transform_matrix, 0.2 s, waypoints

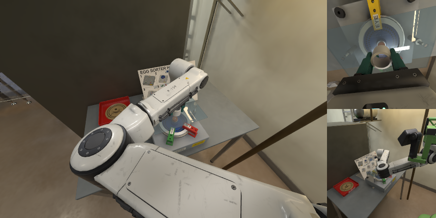R 795 -98 1009, 0 0 -100, -19 -98 0, 50. Base. Camera 509 154 1444, 57 -35 -75, -52 -85 0
matrix: 0.981 -0.192 0.000 0.795 -0.192 -0.981 -0.004 -0.098 0.001 0.004 -1.000 1.009; gripper: 0.050
base: 0.000 0.000 0.000

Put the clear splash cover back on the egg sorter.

matrix: 0.980 -0.197 -0.001 0.795 -0.197 -0.980 0.001 -0.098 -0.001 -0.001 -1.000 0.997; gripper: 0.040
base: -0.001 0.000 0.000
